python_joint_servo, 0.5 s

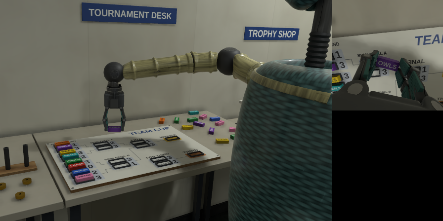R joints 100 20 77 81 101 82 -87, 837 24 69, 0 0 -100, -55 -84 0, 55. Torso joints 548. Base. Camera -266 729 545, 71 -64 -29, -66 -75 5
arm.servo_j([1.747, 0.351, 1.336, 1.422, 1.763, 1.430, -1.525])
arm.gripper.move(0.055)
torso.move(0.548)
base.move(0.000, 0.000, 0.000)

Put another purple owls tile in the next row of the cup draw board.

arm.servo_j([1.715, 0.248, 1.354, 1.372, 1.748, 1.423, -1.854])
arm.gripper.move(0.044)
